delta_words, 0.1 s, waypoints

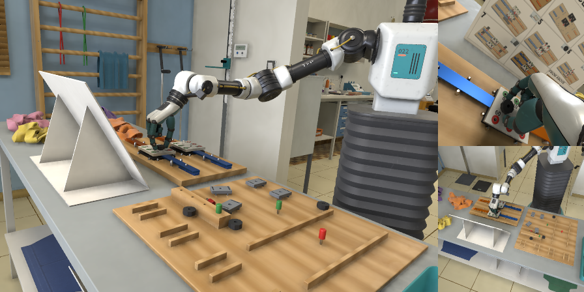R -168 254 991, 0 100 0, -78 0 -63, 16, tips 11 26 125, 21 69 126, 6 45 69, -10 42 62, -22 40 56. Base. Camera 315, 2 24 97, 100 -7 0

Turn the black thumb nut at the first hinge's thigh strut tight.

R right 0 tipaway 0 close 7t488506500i510494500m500500499r500500499l501500499 B500500500
